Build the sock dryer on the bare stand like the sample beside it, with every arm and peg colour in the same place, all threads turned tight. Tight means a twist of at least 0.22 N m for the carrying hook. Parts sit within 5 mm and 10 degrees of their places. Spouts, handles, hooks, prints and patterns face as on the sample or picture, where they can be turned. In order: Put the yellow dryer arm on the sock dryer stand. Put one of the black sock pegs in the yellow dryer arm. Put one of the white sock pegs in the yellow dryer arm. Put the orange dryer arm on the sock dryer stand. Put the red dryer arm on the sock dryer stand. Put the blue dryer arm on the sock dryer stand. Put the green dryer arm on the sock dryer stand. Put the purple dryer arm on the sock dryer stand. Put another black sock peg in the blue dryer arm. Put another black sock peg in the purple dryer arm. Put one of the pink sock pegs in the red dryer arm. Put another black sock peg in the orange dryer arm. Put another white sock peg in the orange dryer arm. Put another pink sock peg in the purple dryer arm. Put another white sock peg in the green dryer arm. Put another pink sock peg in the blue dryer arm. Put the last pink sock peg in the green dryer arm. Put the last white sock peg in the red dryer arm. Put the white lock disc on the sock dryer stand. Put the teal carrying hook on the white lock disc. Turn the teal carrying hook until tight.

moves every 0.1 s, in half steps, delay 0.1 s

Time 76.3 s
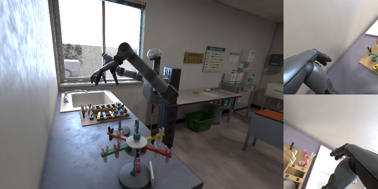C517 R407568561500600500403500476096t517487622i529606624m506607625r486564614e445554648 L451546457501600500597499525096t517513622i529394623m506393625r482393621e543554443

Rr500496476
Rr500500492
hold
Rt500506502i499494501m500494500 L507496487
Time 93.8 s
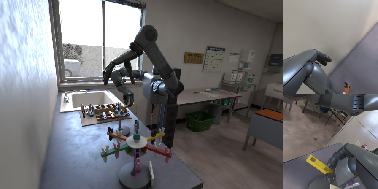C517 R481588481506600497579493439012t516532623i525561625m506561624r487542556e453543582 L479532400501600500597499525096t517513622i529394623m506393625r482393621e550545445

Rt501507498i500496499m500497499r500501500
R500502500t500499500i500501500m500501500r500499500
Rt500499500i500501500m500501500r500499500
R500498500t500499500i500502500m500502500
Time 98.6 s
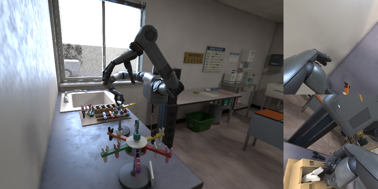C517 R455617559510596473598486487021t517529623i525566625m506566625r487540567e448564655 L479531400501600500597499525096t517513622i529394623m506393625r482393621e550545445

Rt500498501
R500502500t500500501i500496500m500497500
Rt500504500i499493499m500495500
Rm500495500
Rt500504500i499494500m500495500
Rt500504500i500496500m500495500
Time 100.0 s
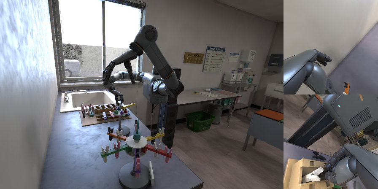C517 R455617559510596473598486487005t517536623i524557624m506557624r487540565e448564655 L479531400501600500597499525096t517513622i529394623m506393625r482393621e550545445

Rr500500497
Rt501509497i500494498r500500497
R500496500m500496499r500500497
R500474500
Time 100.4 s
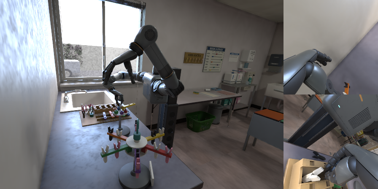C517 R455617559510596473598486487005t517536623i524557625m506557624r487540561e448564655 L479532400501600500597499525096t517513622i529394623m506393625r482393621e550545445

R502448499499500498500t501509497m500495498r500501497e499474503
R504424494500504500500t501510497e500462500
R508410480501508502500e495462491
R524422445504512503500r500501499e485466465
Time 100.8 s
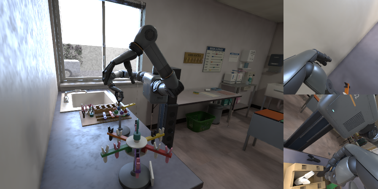C517 R455606558510596473598485485004t517536623i524557625m506556624r487541558e448559655 L479531400501600500597499525096t517513622i529394623m506393625r482393621e550545445

R539440408504516503500t502511497i499494498e474468435
R544450388503520505500r500501499e472470418
R546454382503522505500e476466409
R546456384500520504500t501511496e484460407
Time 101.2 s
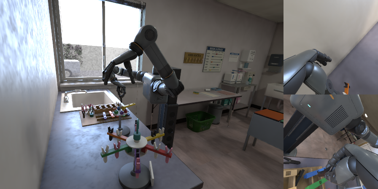C517 R462592541504597475596489474004t517536623i524557625m506556624r486542557e443552642 L479532400501600500597499525096t517513622i529394623m506393625r482393621e550545446

R547456386500520504500e493454403
R547454386501520506500e503450400
R547456386499520507500e512452400
R546458387499520507500e522452399
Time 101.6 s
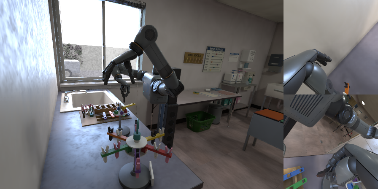C517 R472582516496597477591494459004t517536623i524557625m506556624r486543556e442542620 L479531400501600500597499525096t517513622i529394623m506393625r482393621e550545445

R543460391498520505500e531452403
R539462404498518505500e537458414
R532470421500514504500e536468430
R519490445499510503500
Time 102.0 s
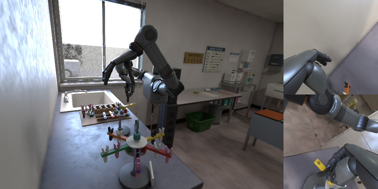C517 R481572492489597479585498447004t517536623i524557625m506556624r486543556e449532599 L479532399501600500597499525096t517513622i529394623m506393625r482393621e550545446

R512506467497508504500
R503508485
hold
hold
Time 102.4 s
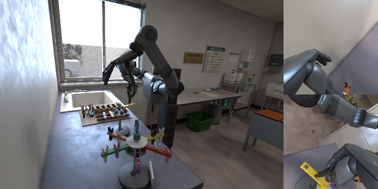C517 R484572484485597480581500442004t517536623i524557625m506556624r486543556e453529591 L479532399501600500597499525096t517513622i529394623m506393625r482393621e550545445

hold
R500502500500498500500
R500506500500496500500
R500510500500496500500
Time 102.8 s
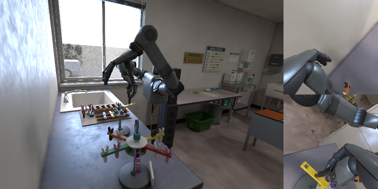C517 R484572484486597479582500442004t517536623i524557625m506556624r486543556e452529591 L479532400501600500597499525096t517513622i529394623m506393625r482393621e550545445

R500510500
R500510500
R500508500
R500504500
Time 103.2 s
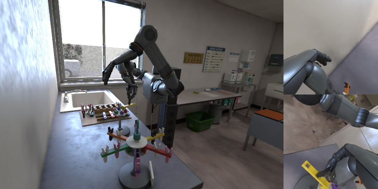C517 R484574484486597479583500444004t517536623i524557625m506556624r486543556e452531591 L479532400501600500597499525096t517513622i529394623m506393625r482393621e550545445

hold
hold
R501508502498500501500
R499518503496498500500
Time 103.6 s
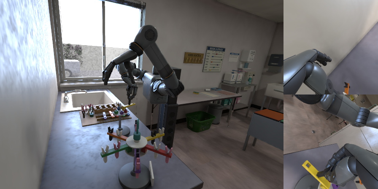C517 R484575483486597479583500444004t517536623i524557625m506556624r486543556e452531591 L479532400501600500597499525096t517513622i529394623m506393625r482393621e550545445

R498524501i499493498
R497528499
R500528500e499504498
R500522500
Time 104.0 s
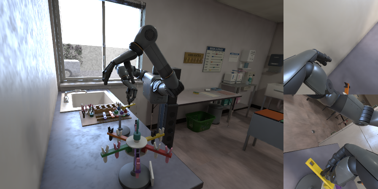C517 R484581483486596477583499444004t517536623i524557625m506556624r486543556e451534592 L479532400501600500597499525096t517513622i529394623m506393625r482393621e550545445

R500514500
R500510500
hold
hold
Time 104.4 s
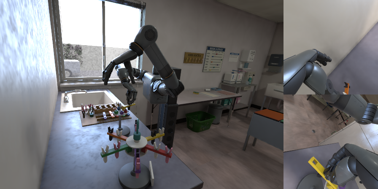C517 R484584483486596477583499444004t517536623i524556625m506556624r486543556e450534591 L479532400501600500597499525096t517513622i529394623m506393625r482393621e550545445

hold
R500500500t502508498i500495498m500497499
Rt501503499i500498499m500499499
Rt500499500i500501500m500501500
R501494502t500499500i500501500
R501474502t500499500i500502500m500502500
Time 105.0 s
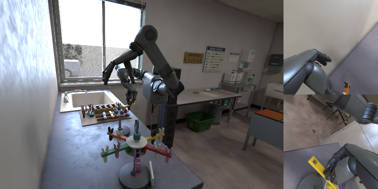C517 R484584483486596477583499444006t517535623i524557625m506557624r486543556e450534591 L479532400501600500597499525096t517513622i529394623m506393625r482393621e550545445

R498456505500494500500t500498500i500503500m500503500
R488468529501478502500t500494500i501507500m500506500r500499502
R475490556502462504500t500493500i501508500m500507500r500499505e480524531
R464510579502450504500t500496500r500498507e474536540
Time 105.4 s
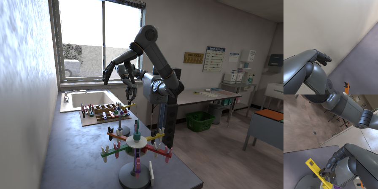C517 R483577486487596476587499451012t517532623i525561625m506560624r486542556e450535593 L479532399501600500597499525096t517513622i529394623m506393625r482393621e550545445

R459524591502442504500t500498500i500502500r500498506e473544543
R458530593503440505500r500499505e476544541
R460530592505440504500m500501500e482536536
R461530594507438505500r500500502e487532531
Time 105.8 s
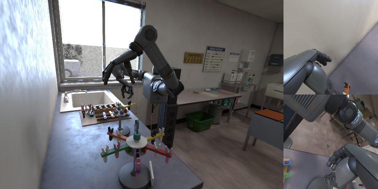C517 R474581504494596473599503490021t517528623i525566625m506565624r487540564e444543602 L479531400501600500597499525096t517513622i529394623m506393625r482393621e550545446

R461530594507438505500e489526528
R458530593507438505500r500500501e492518533
R458528593507438505500
R460528592507438505500
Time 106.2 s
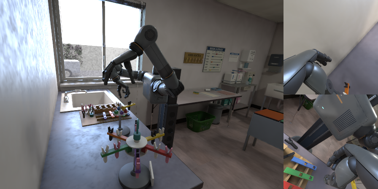C517 R466588525503597476593506536022t517528623i525566625m506566624r487540566e441549610 L479532400501600500597499525096t517513622i529394623m506393625r482393621e550545445

R460530592509438504500e498498535
R460530592510440506500e502466539
R460530592510440506500e507448539
R460528590512440505500e511442539
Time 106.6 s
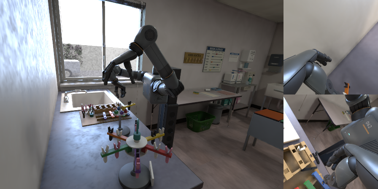C517 R457594545510598483567506574022t517528623i525566625m506566624r487540566e441548618 L479532400501600500597499525096t517513622i529394623m506393625r482393621e550545445

R465528585512444505500e515442535
R471532571509450504500e515450526
R477536552508458503500e512464514
R487538531506470504500e505484502
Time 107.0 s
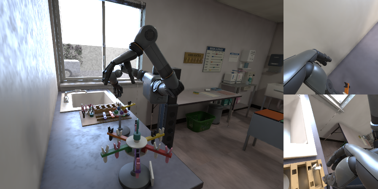C517 R450601564512599494531502595022t517528623i525566625m506566624r487540566e443537626 L479532400501600500597499525096t517513622i529394623m506393625r482393621e550545445

R496538513504482503500
R499524503503490501500
hold
hold
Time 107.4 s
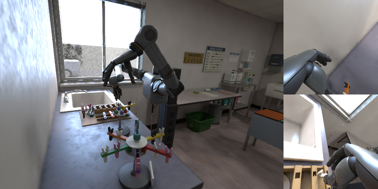C517 R448608568511599499515499599022t517528623i525566625m506566624r487540566e444536626 L479532400501600500597499525096t517513622i529394623m506393625r482393621e550545445

hold
R500510500
R499522498499500503500
R500530500
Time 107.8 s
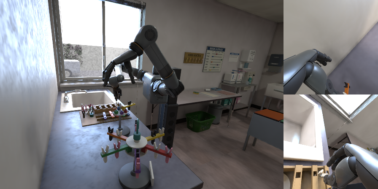C517 R448609568511599499515499599022t517528623i525566625m506566624r487540566e443537626 L479531400501600500597499525096t517513622i529394623m506393625r482393621e550545445

R500532500
R500528500
R500520500
R501510502
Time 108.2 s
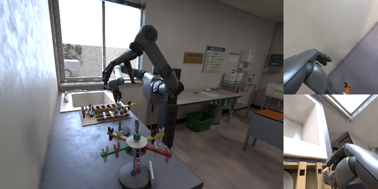C517 R448615568510600499515499599022t517528623i525566625m506566624r487540566e442540625 L479532400501600500597499525096t517513622i529394623m506393625r482393621e550545445

hold
hold
hold
Rt500505500i499494500m500496500
hold
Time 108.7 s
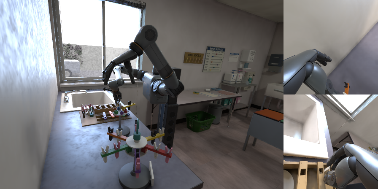C517 R448616568510600499515500599022t517528623i525566625m506566624r487540566e442541625 L479532400501600500597499525096t517513622i529394623m506393625r482393621e550545445

Ri499494499m500496500
R500500500t500504500i499493499m500495500
Rt500504500
Rt500504500m500495500
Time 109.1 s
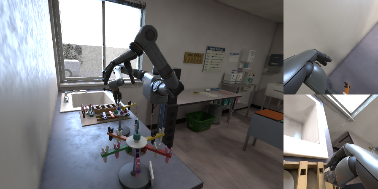C517 R448616568510600499515500599009t517533624i524557624m506560624r487540566e442541625 L479532400501600500597499525096t517513622i529394623m506393625r482393621e550545445

Rt500499500i500501500m500495500
Rt500503499i500499499m500499499
Rt501508498i500496499m500499499r500500499
Rt501512496i499493498m500499498r500500497
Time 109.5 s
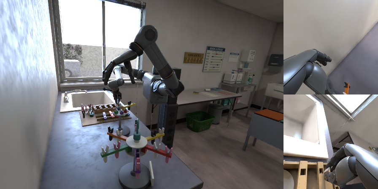C517 R448616568510600499515500599007t516534624i524557624m506557624r487540566e442541625 L479532400501600500597499525096t517513622i529394623m506393625r482393621e550545445

Rt501508498i500495499
R500498500i500494498m500498499r500500497
R500484500r500500497
R500464500t502507498r500500497
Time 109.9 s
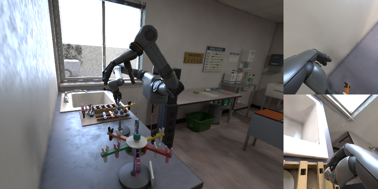C517 R448616568510600499515499599005t516536623i524557625m506557624r487540563e442541625 L479532400501600500597499525096t517513622i529394623m506393625r482393621e550545445

R501444502500506500500r500500497e511466508
R502426499500514500500e513458509
R511424481498526501500r500501497e513462498
R526438458498544501500e509472473
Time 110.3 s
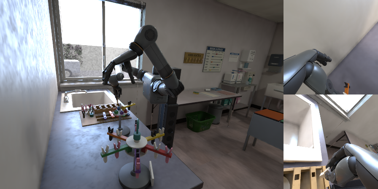C517 R448602567509600497523500597005t516536623i524557625m506557624r487540560e444535627 L479531400501600500597499525096t517513622i529394623m506393625r482393621e550545445

R537454436500554500500t502509498i499493498e506478459
R541466427500558500500t502510497m500497499r500501499e506482454
R546470423497560499500t502511496i499492497r500501499e508484458
R546470423497560499500m500496499r500501499e510484461
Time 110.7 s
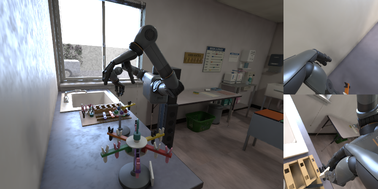C517 R456593553506600494560501580004t516536623i524557625m506557624r487542557e446529619 L479532399501600500597499525096t517513622i529394623m506393625r482393621e550545445

R545470425497558499500t502511497i499491497r500501499e511482465
R547472424496558500500i499492497m500497499e511486472
R546472423496560500500e500506478
R545470421497560499500e491526482
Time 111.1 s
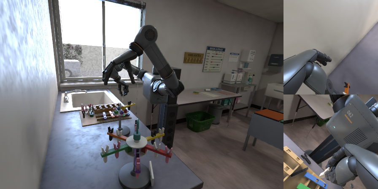C517 R466586536502599490589503546004t516536623i524556625m506556624r486543556e448525611 L479532400501600500597499525096t517513622i529394623m506393625r482393621e550545446

R544472424497560499500e487534484
R544472424496560500500e491530482
R546470423495558498500
R548470422495560498500
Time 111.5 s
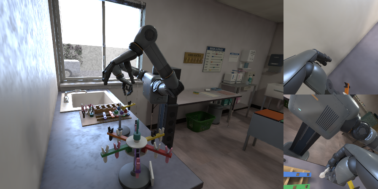C517 R476579519497599489600503503004t516536624i524556625m506556624r486543556e447531606 L479532400501600500597499525096t517513622i529394623m506393625r482393621e550545445

R546472423496560500500
R543474426496556500500e529452478
R538476433496550500500e534450478
R531480446496542500500e533456481
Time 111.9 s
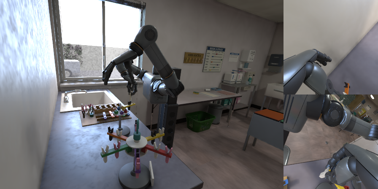C517 R486573502493599490592502460004t516536624i524556625m506556624r486543556e452523601 L479531400501600500597499525096t517513622i529394623m506393625r482393621e550545445

R524492459496534500500
R516506469496524502500
R510512484496514502500
R502508495
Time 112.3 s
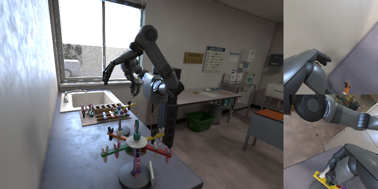C517 R490572493490599490580502440004t516536624i524556625m506556624r486543556e458516596 L479531400501600500597499525096t517513622i529394623m506393625r482393621e550545445

hold
R499500503499500498500
hold
R500500500
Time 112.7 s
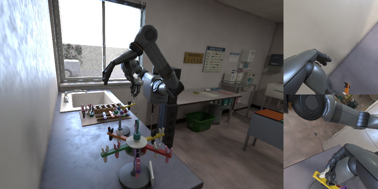C517 R490572493490599489579501439004t516536624i524556625m506556624r486543556e458515597 L479532400501600500597499525096t517513622i529394623m506393625r482393621e550545445

R502500499505498502500
R505500497513496503500
R506502495514496502500
R504504495512498501500
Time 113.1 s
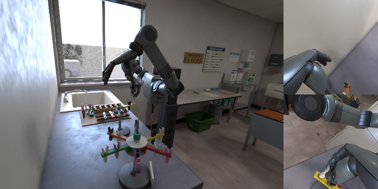C517 R491572493490599495580505441004t516536624i524556625m506556624r486543556e459516594 L479531400501600500597499525096t517513622i529394623m506393625r482393621e550545445

R501508497
R500510500
R499510503
R499508503
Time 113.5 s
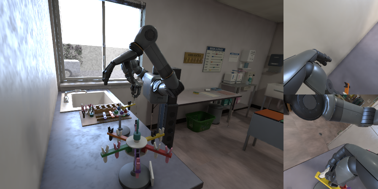C517 R491574492489599498581508442004t516536624i524556625m506556624r486543556e460517591 L479532400501600500597499525096t517513622i529394623m506393625r482393621e550545445

R498506501
Rt503512496i499491497m500498500
R500500500
hold
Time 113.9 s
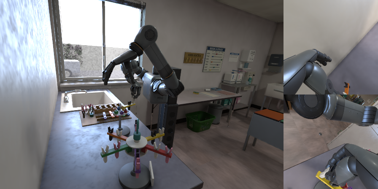C517 R491575492489599498581508442004t516536623i524556625m506557624r486543556e460517591 L479532399501600500597499525096t517513622i529394623m506393625r482393621e550545445

hold
R500506500498498501500e503498501
R500516500496496500500e499502503
R498524501
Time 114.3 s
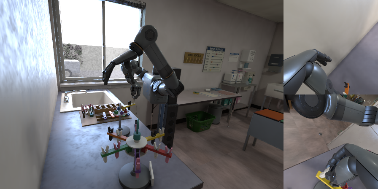C517 R491576492489599497581507442004t517536623i524556625m506557625r486543556e460517591 L479532400501600500597499525096t517513622i529394623m506393625r482393621e550545445

R498528501
R498528501
R500524500
R500516500
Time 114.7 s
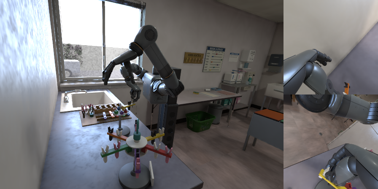C517 R491582492490599496582506443004t517536623i524556625m506557625r486543556e459519591 L479532400501600500597499525096t517513622i529394623m506393625r482393621e551545446

R500508500
R500504500
hold
hold
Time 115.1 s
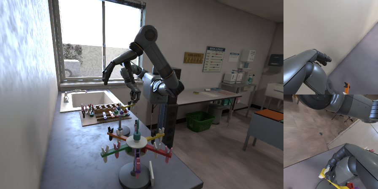C517 R491584492489599496582506443004t517536623i524556625m506557625r486543556e458520590 L479532400501600500597499525096t517513622i529394623m506393625r482393621e551545446

Rt502508498i499493498m500498499
R500502500t501503499i500498499m500499499
R500500500t500499500i500501500m500501500
R500494500t500499500m500502500
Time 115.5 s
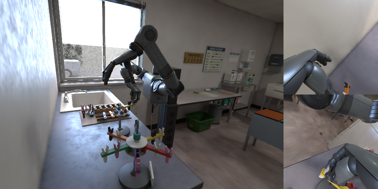C517 R491584492489599496582506443005t517535624i524557625m506556624r486543556e458520590 L479532400501600500597499525096t517513622i529394623m506393625r482393621e550545446

R500474500t500499500i500502500m500503500e505488502
R496456502500496500500t500498500i500502500m500503500e506486504
R476458515502484499500t500494499i501507499m500506500r500499502
R452474529505470497500t500494500i501508500m500507500r500499505
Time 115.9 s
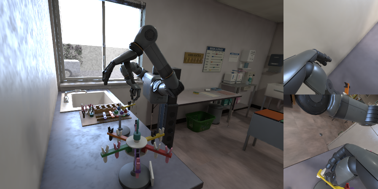C517 R490578493490599496584507445010t516533624i525559625m506560624r486543556e459518591 L479532399501600500597499525096t517513622i529394623m506393625r482393621e550545445

R424506541507460496500r500497506
R405536551506452495500i500503500r500498506e463562507
R399550554505450493500r500499505e469562505
R399552556506450495500r500500504e477558498
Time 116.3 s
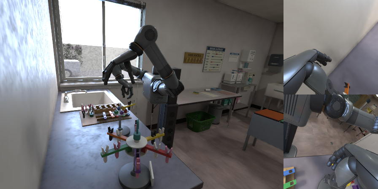C517 R473581502494600497597505474022t516528624i525566625m506566624r487540563e452528593 L479532400501600500597499525096t517513622i529394623m506393625r482393621e550545445

R400556555506450495500e484556490
R406560553505450493500e490556485
R417574545507452492500e499556471
R433588536505454493500e504556469
